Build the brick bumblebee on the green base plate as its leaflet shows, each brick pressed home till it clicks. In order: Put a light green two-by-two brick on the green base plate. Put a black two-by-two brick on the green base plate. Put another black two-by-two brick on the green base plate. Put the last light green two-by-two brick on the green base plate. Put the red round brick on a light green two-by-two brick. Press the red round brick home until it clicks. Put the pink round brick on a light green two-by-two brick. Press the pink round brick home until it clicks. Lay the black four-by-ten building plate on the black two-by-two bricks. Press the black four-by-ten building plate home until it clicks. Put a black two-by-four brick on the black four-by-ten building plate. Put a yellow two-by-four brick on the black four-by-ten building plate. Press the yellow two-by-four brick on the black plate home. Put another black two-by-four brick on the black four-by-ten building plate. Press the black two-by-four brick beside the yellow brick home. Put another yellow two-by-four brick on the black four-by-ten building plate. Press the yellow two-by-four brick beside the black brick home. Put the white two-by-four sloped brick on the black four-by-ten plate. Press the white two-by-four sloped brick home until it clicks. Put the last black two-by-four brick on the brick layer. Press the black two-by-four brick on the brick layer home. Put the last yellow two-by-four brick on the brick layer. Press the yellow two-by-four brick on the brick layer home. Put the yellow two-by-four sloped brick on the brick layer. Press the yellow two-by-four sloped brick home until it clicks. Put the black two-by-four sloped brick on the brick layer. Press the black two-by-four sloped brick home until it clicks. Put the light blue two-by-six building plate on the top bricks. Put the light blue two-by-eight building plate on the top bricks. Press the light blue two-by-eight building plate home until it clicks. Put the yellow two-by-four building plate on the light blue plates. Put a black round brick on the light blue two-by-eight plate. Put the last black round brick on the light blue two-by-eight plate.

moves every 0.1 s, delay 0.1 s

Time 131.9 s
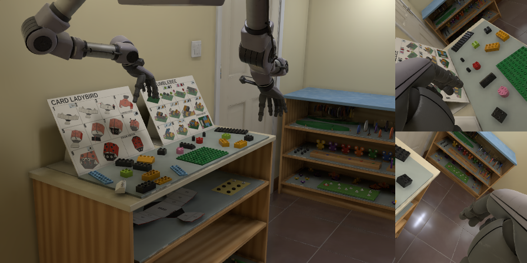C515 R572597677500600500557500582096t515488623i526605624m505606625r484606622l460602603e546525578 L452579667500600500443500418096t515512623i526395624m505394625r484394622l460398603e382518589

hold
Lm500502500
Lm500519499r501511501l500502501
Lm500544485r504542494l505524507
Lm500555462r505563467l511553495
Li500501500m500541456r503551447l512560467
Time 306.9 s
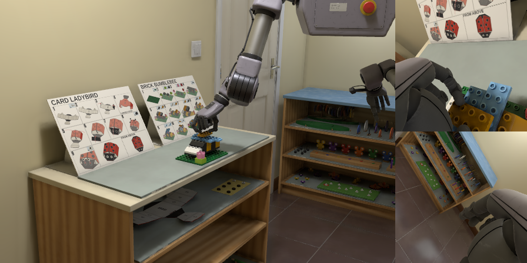C515 R691600704532595500533489594096t515488623i526605624m505606625r484606622l460602603e681562599 L510618679500600500594500533015t515474608i523434610m505455563r488458556l472460551e539557606

L500503500
L500503500
L500504500
L501507499
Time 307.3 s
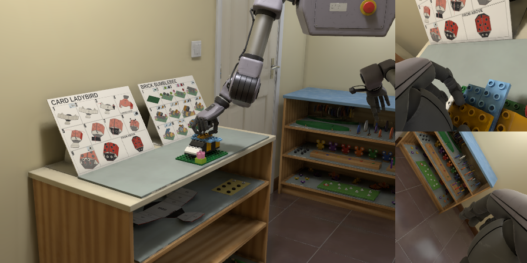C515 R692600704532595500533489594096t515488623i526605624m505606625r484606622l460602603e681562599 L510619678498600500595502532015t515474608i523434610m505455563r488458556l472460551e540558606

L502511498
L504515497
L504517496
L504514496
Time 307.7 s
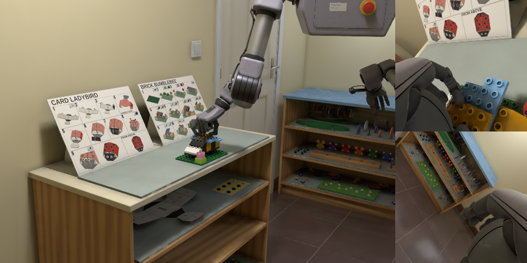C515 R691600704532595500533489594096t515488623i526605624m505606625r484606622l460602603e681562599 L510621679497600501595503532015t515474607i523433608m505455563r488458556l472460551e542558606

hold
L504513496
hold
Lt501492499i499509498r500499500
L502508497499500499500t501497500i500503500
L501503499500500500500t500500501i500501500r500501500
L500501499t500500501r500501500
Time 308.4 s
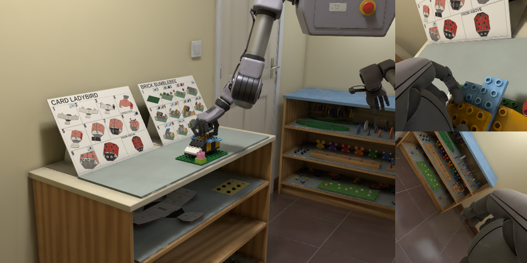C515 R691600704532595500533489594096t515488623i526605624m505606625r484606622l460602603e681562599 L511621679497600501595503532015t515474606i523432607m505455563r488457556l472460551e542558606

L500500500t500501500
L500499500t500500499i500501500
L500497500
L500493500
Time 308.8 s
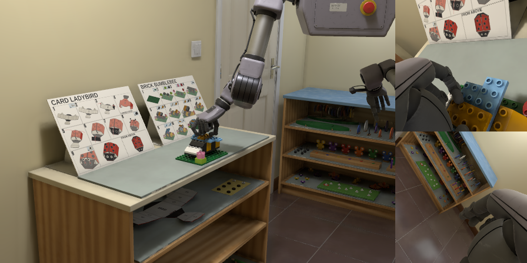C515 R691600704532595500533489594096t515488623i526605624m505606625r484606622l460602603e682562599 L511621679497600501595503532015t515474606i523432608m505455563r488458556l472460551e542559606

L500491500t500500501i500501500m500500501r500500501
L499492502t500501502i500499501m500501505r500501505l500501504
L498495507500501500500t501501502i500499502m500501512r500502510l501502508
L495497522500502500500m500501510
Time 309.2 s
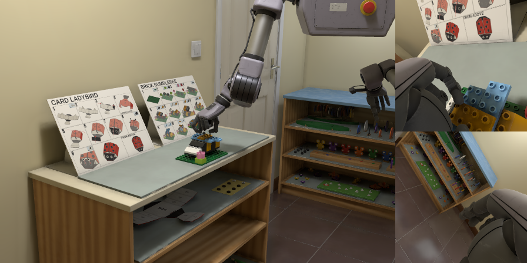C515 R692600704532595500533489594096t515488623i526605624m505606625r484606622l460602603e682562599 L510618679497600501595503532015t515474607i523433608m505456564r488459557l472461552e541558606

L491499538500504499500t501497500i500502500m500500505r500500504l500501503
L488500553499505499500t500499501i500501501m500500502r500500502l500500501
L486500562499506499500t500499500i500501500
L485499566500506499500t500495499i499505498m500500498r500500499l500500499
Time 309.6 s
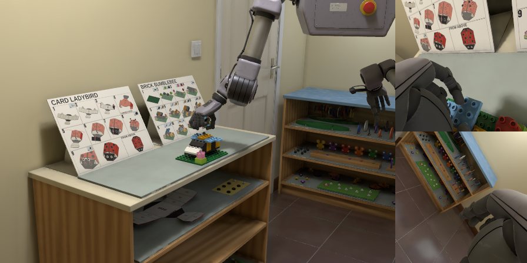C515 R691600704532595500533489594096t515488623i526605624m505606625r484606622l460602603e681562599 L507617693498600500596502527013t516473608i523433609m505457574r489460565l473462559e539561618

L485500566500506499500t500501500i500501500m500499500r500499500l500500501
L485503563500506500500t500498499i500503499m500500499r500500499l500500499
L487509559500506500500t500502501i500498501m500500501r500500501l500500501
L491521544501505500500m500500501
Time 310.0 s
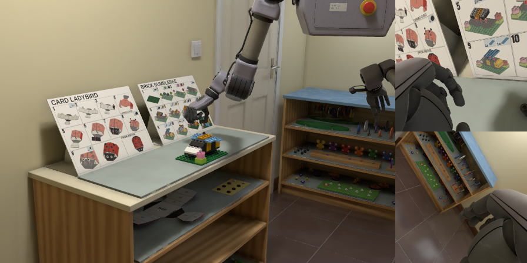C515 R691600704532595500533489594096t515488623i526605624m505606625r484606622l460602603e681562599 L501617721499600499598501519011t516472608i522436609m505456573r489460565l473462559e540561645

L494532528501503500500t500501501
L498533512
L500525503
L500514499
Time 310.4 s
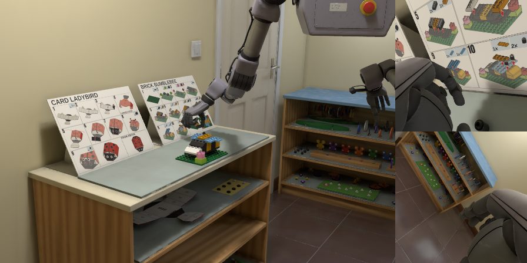C515 R692600704532595500533489594096t515488623i526605624m505606625r484606622l460602603e681562599 L498628735500600499599500514012t516473608i523434609m505456574r489460566l473462560e544557662

hold
hold
hold
hold
hold
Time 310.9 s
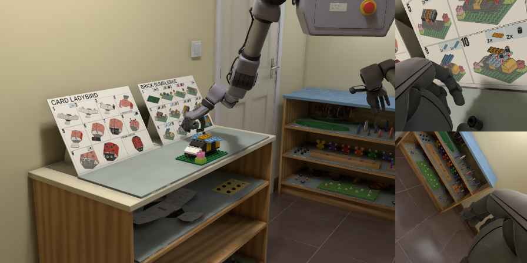C515 R692600704532595500533489594096t515488623i526605624m505606625r484606622l460602603e681562599 L498632734500600500599500514012t516473608i523434609m505456574r489460566l473462560e545557663

L500501500
hold
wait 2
L500509499
L500517499t500498500i500501500
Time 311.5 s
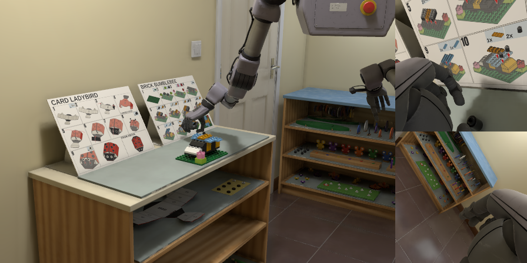C515 R692600704532595500533489594096t515488623i526605624m505606625r484606622l460602603e681562599 L498632734500600500599500514012t516473608i523434609m505456574r489460566l473462560e545556663

L501517499t500494500i500505500
L500512500
L500506500i500505500
L500502500i500505500
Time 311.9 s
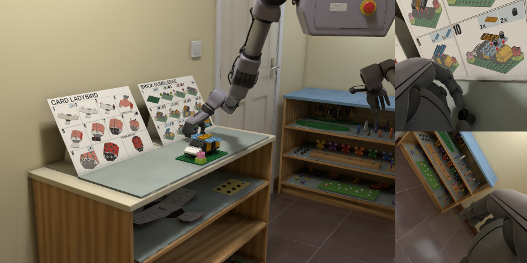C515 R692600704532595500533489594096t515488623i526605624m505606625r484606622l460602603e681562599 L498638734500600500599500514006t516468608i522438609m505456574r489460566l473462560e546555667

Lt500502500i500500501
Lt500501499i500501499m500500499
Lt501498498i500503498m500500497r500500497l500500498
Lt501495498i500506497
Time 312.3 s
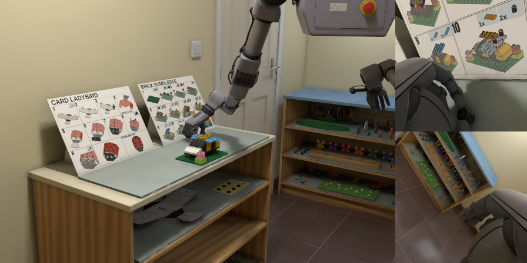C515 R692600704532595500533489594096t515488623i526605624m505606625r484606622l460602603e681562599 L498639734500600500599500514005t516469608i522440609m505456574r489460566l473462559e547555667

L499496500m500500497r500500497l500500497
L500491499500501500500t500494498i499506498m500500497r500500497
L502486493500503500500m500500497l500500498
L507482484500507500500t501494498m500500497r500500497l500500498
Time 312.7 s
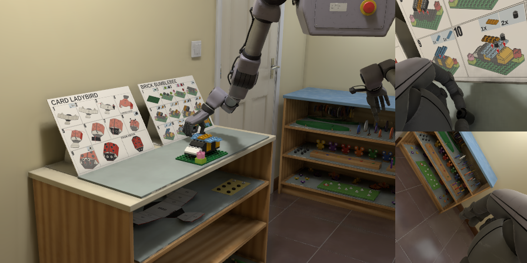C515 R692600704532595500533489594096t515488623i526605624m505606625r484606622l460602603e681562599 L498636734499600500599501513003t515467608i522442609m505456570r489460562l473462556e546556666

L514481470500513500500t502493498i500506497m500500497r500500497l500500498
L519481457500519501500m500500497l500500498
L523481449500522501500m500500497r500499497l500499498
L524480447500523501500
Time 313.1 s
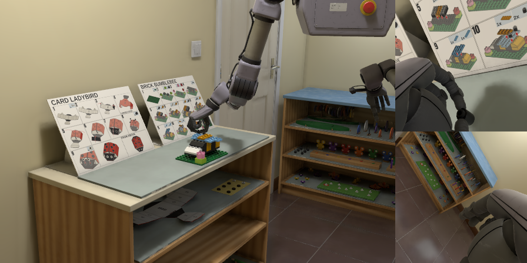C515 R692600704532595500533489594096t515488623i526605624m505606625r484606622l460602603e682562599 L504628720498600501600502492003t515467608i522442609m505456566r489460558l473462554e543562642

L524480448500524501500m500499498l500499498
L523482448501523501500m500499498r500499499
L523485448501523501500
L522489452501522500500r500498499l500499499
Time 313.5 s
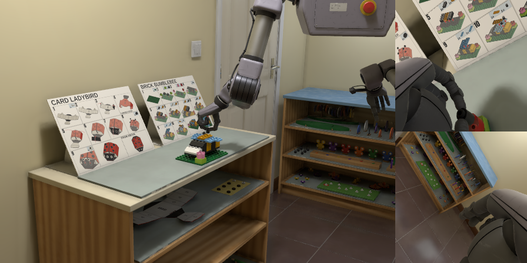C515 R692600704532595500533489594096t515488623i526605624m505606625r484606622l460602603e682562599 L514619698497600502591504459003t515467608i522442609m505455563r488458556l473461552e541559609

L516496465501516500500
L510501478500510500500
L505503490500505500500
L502503496
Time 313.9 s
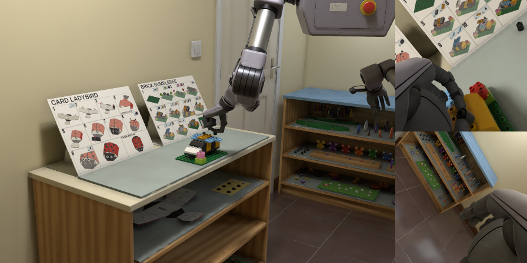C515 R692600704532595500533489594096t515488623i526605624m505606625r484606622l460602603e682562599 L520618684496600503581505441003t515467608i522442609m505455563r488457555l472460551e541551589

hold
L500501500
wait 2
L499502499499501498500
L498503499498502497500
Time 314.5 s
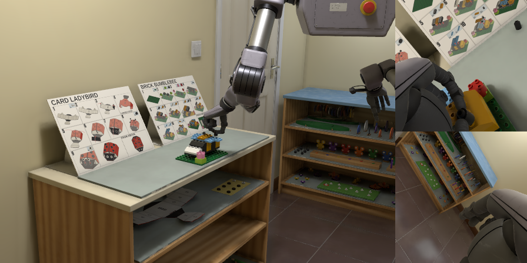C515 R692600704532595500533489594096t515488623i526605624m505606625r484606622l460602603e681562599 L520618684497600504580505441003t515467608i522442609m505455563r488457555l472460551e541550588

L498503498
L498503498
L499504499
L500504500
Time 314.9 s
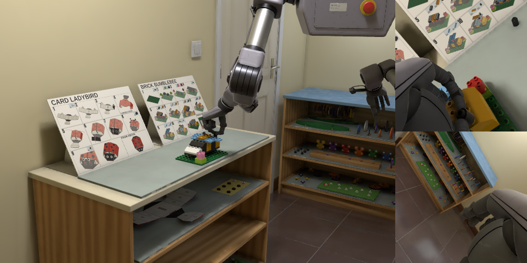C515 R692600704532595500533489594096t515488623i526605624m505606625r484606622l460602603e681562599 L520620683499600502579502439003t515467608i522442609m505455563r488457555l472460551e539550588

L501505500
L501505499
L501505499
L501504499
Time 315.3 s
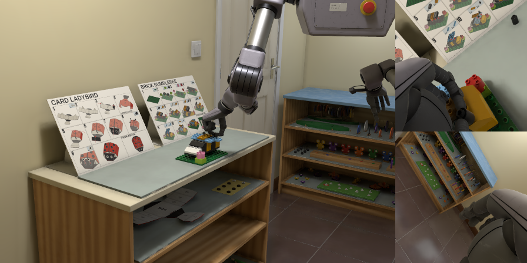C515 R691600704532595500533489594096t515488623i526605624m505606625r484606622l460602603e681562599 L520621683499600502579502439003t515467608i522442609m505455563r488457555l472460551e540550589

L500504498
L500504498
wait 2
L500502499t501497499i500503499
L500501499500500500500t500499500i500501500
L500500499t500501500i500499500
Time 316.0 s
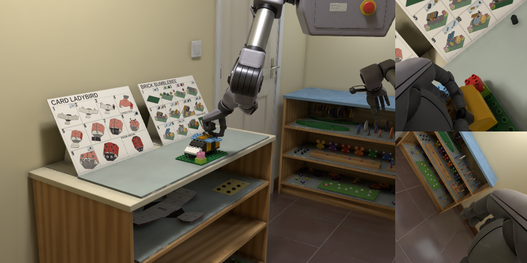C515 R691600704532595500533489594096t515488623i526605624m505606625r484606622l460602603e681562599 L520622683499600502579502439003t515467608i522442609m505455563r488457555l472460551e540550589

Lt500501500
L500499499t500501500i500499500
L500496500t500502500i500499500
L499488502t500504500i500497500
L499481507t500501500i500499500
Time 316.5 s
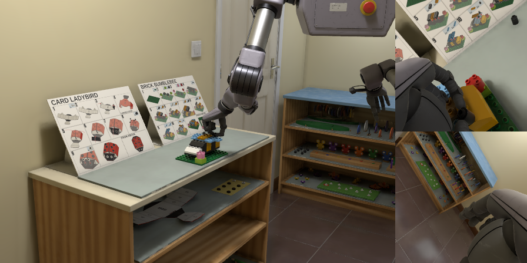C515 R692600704532595500533489594096t515488623i526605624m505606625r484606622l460602603e681562599 L520621683499600502579502439006t515469608i522440609m505455563r488457555l472460551e539550588

L497478522500501500500t500503500i500496500m500501504r500502503l500501503
L495480539i500496500m500502507r500501505l500502505
L492486555m500502507r500501505l501502505
L491495562499500500500m500500506r500501506l500501505
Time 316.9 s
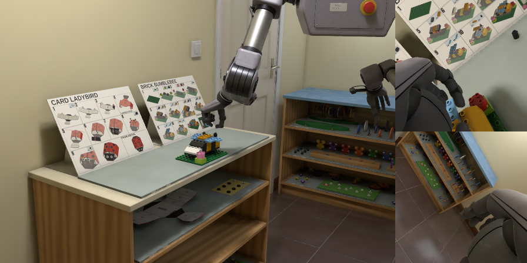C515 R692600703532595500533489594096t515488623i526605624m505606625r484606622l460602603e682562599 L519613692499600503579502438011t515472608i522436609m505456566r488458558l473461554e535552594

L491499565t501500501m500499505r500501505
L490499567499501500500r500501504l500500503
L490499567
L490502565r500501501
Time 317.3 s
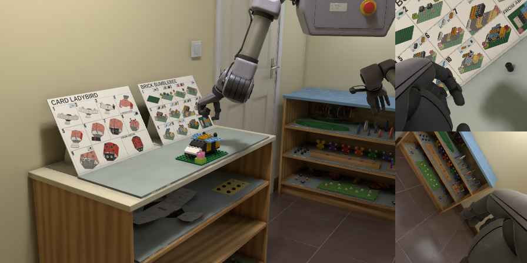C515 R692600704532595500533489594096t515488623i526605624m505606625r484606622l460602603e681562599 L515611719500600501578501438012t516473608i523435609m505456573r489459565l473462559e536560621

L492510563500500500500
L492520559500501500500r500500501
L494534544
L496543528500500501500
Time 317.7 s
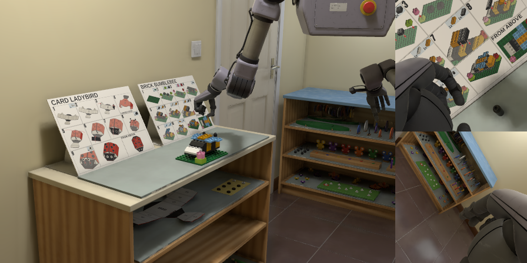C515 R692600704532595500533489594096t515488623i526605624m505606625r484606622l460602603e681562599 L511615746500600500578500437012t516473609i523435609m505456574r489460566l473463560e542560649

L499539511500500501500
L501529503
L501516499
hold
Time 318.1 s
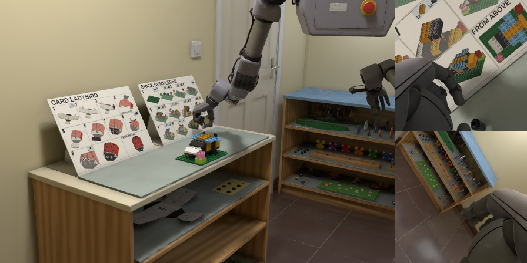C515 R692600704532595500533489594096t515488623i526605624m505606625r484606622l460602603e681562599 L510630754500600499578500437012t516473609i523435609m505456574r489460566l473463560e546557662

hold
hold
L499510499
L499518499t500498500i500501501
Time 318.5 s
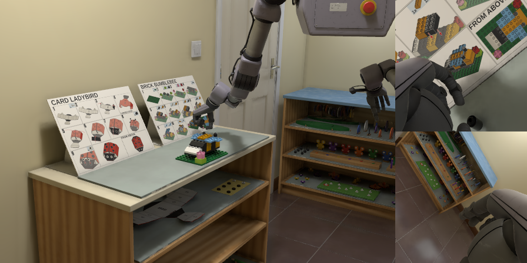C515 R692600704532595500533489594096t515488623i526605624m505606625r484606622l460602603e681562599 L510632754500600500578500437012t516473609i523435609m505456574r489460566l473463560e547557663

L500517499t500495500i500504501
L501512499i500505500
L500506500i500505500
L500503500t500498500i500505500
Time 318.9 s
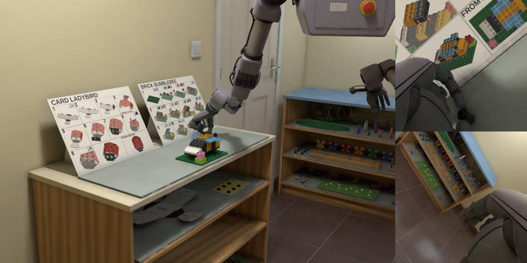C515 R692600704532595500533489594096t515488623i526605624m505606625r484606622l460602603e681562599 L510638753500600500578500437006t516468609i522439610m505456574r489460566l473463560e548556666

Li500505500
Lt500501499i500501499
Lt500498498i500503497m500500498r500500498l500500498
L500500499t501495497i500505496m500500497r500500497
L500496500m500500497l500500497
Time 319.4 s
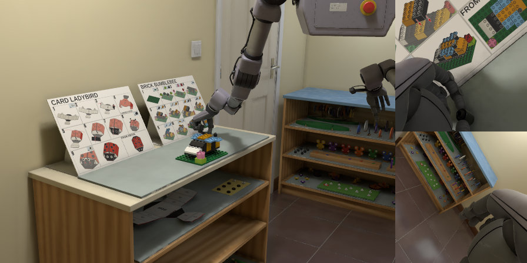C515 R692600704532595500533489594096t515488623i526605624m505606625r484606622l460602603e681562599 L510639753500600500578500437005t516469608i522441609m505456574r489460566l473463559e548556666

L500491499t501494498i500506498m500500497r500500497
L500485491500498500500m500500497r500500497l500500498
L500481480500495500500m500500497l500500498
L500480462501490500500t501493498m500500497r500500497l500500498
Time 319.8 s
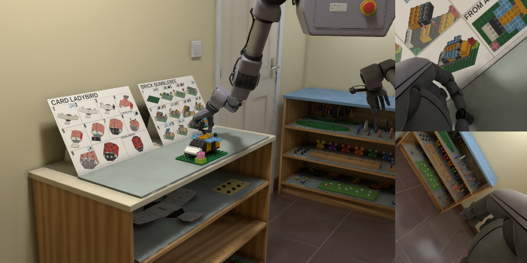C515 R692600704532595500533489594096t515488623i526605624m505606625r484606622l460602603e682562599 L510635752500600500578500438003t515468608i522442609m505456569r489460562l473463556e547557662

L501480447501486501500m500500497l500500498
L501481437500484501500
L502480436500483501500t501494498m500500497r500499497l500499498
L501479434501482501500
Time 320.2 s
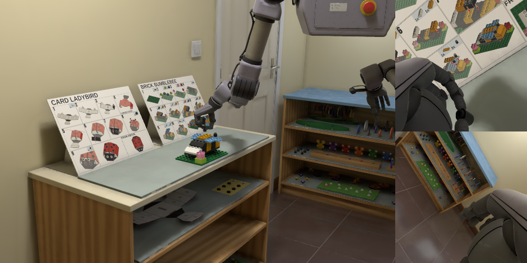C515 R692600704532595500533490594096t515488623i526605624m505606625r484606622l460602603e682562599 L510627732499600501588502453003t515467608i522442609m505456566r489460559l473463554e544562640

L501482434501483501500
L501486436500483501500m500499498r500499499l500499499
L501489441499484501500
L501495456499488501500
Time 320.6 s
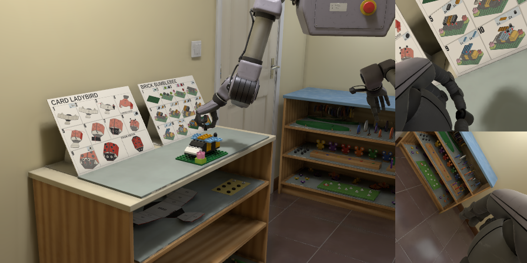C515 R691600704532595500533490594096t515488623i526605624m505606625r484606622l460602603e682562599 L511619704497600503597504476003t515467608i522442609m505456563r488458556l473461552e541561616

L500501471500492501500t502494498i500506497r500499499l500499499
L500504487
L500504496
L500502500499500500500
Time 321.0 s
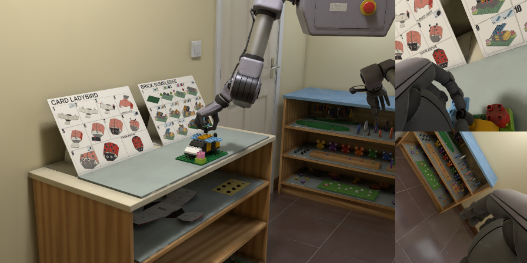C515 R692600704532595500533489594096t515488623i526605624m505606625r484606622l460602603e682562599 L511618691495600502599505489003t515467608i522442609m505455562r488457555l472460551e541558606

hold
hold
hold
L500502499500501499500
L500503498
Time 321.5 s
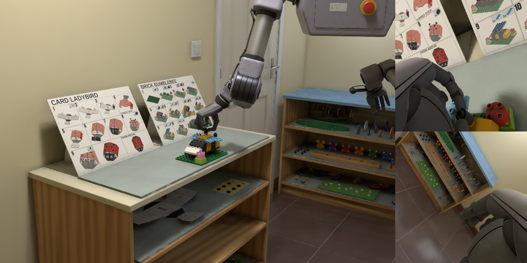C515 R692600704532595500533489594096t515488623i526605624m505606625r484606622l460602603e681562599 L511618691495600501599505489003t515467608i522442609m505455562r488457555l472460551e541558606

L499503498
L499504499
L499504499
L500504499
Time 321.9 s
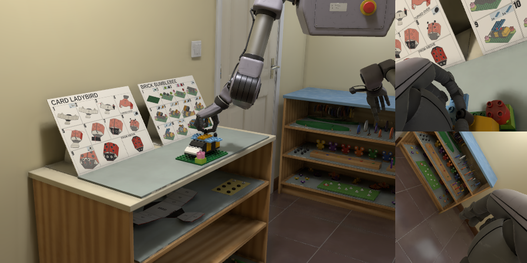C515 R692600704532595500533489594096t515488623i526605624m505606625r484606622l460602603e681562599 L511620690496600501599504488003t515467608i522442609m505455562r488457555l472460551e541558605

L501505499
L501506499
L501505499
L501505499
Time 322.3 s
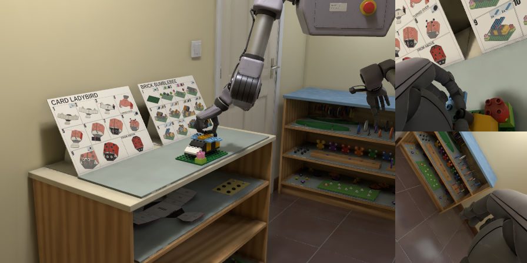C515 R691600704532595500533489594096t515488623i526605624m505606625r484606622l460602603e681562599 L511621690496600502599504488003t515467608i522442609m505455562r488457555l472460551e541558605

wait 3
L501502499t501497499i500503499
L500501499t500500501i500501500
Lt500501500i500499500
L500500499t500501500
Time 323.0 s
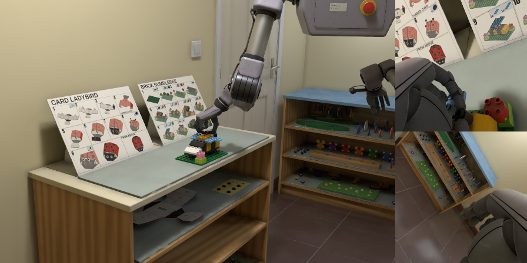C515 R691600704532595500533489594096t515488623i526605624m505606625r484606622l460602603e681562599 L511622690496600502599504488005t515468608i522441609m505455562r488457555l472460551e541558606

L500499500t500501500i500499500
L500496500t500502500i500499500
L500490500t500504500i500496499
L501483501t500501500i500499500
L506474504t500503500i500496500m500501503r500501503l500501502
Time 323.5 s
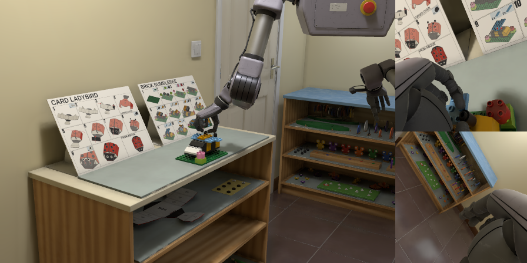C515 R692600704532595500533489594096t515488623i526605624m505606625r484606622l460602603e681562599 L511619690496600502599504488009t515471608i522439609m505455562r488457555l472460551e541558605

L514466508t500506501i500493501m500502507r500503506l501502505
L528463516499500499500t500509500i501490501m500501509r500503507l501502506
L539463523499500498500t500510501i501488501m500501507r500502506l500501505
L546466527499500498500t500511504i501489503m500500505r500500505l500500504
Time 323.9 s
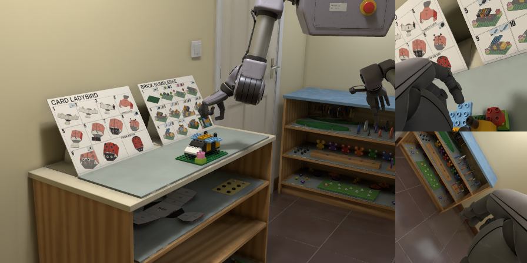C515 R691600703532595500533489594096t515488623i526605624m505606625r484606622l460602603e681562599 L519604695497600501599503488019t515478608i523430610m505457570r489460562l473462556e544560607

L544472525499500498500t500512509i501489507
L534480519t500508507i500492507
L522487513500500499500r500500501
L509495505
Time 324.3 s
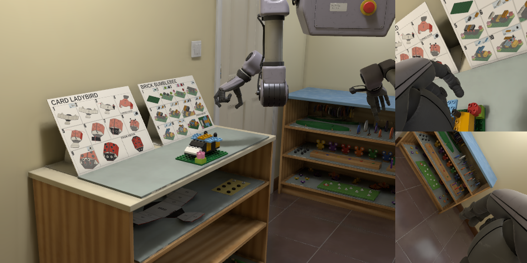C515 R692600704532595500533489594096t515488623i526605624m505606625r484606622l460602603e681562599 L535594704499600500599501488038t515491616i524417617m505457574r489460566l473462559e566564620

hold
L500500500
Lm500500501
hold
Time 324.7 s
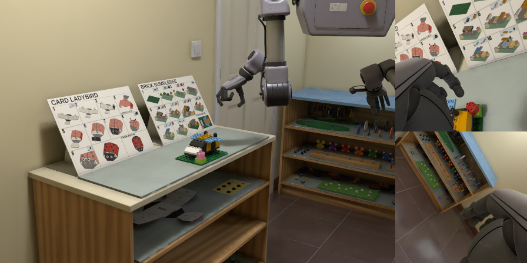C515 R692600704532595500533489594096t515488623i526605624m505606625r484606622l460602603e681562599 L537593704500600500599500488039t515491617i524416618m505457574r489460566l473462559e570565622

hold
hold
hold
hold
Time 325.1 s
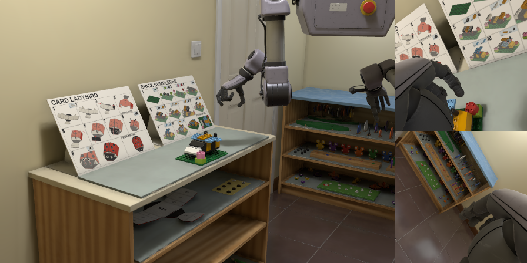C515 R692600704532595500533489594096t515488623i526605624m505606625r484606622l460602603e681562599 L537593705500600500599500488039t515491617i524416618m505457574r489460566l473462559e570565622

done
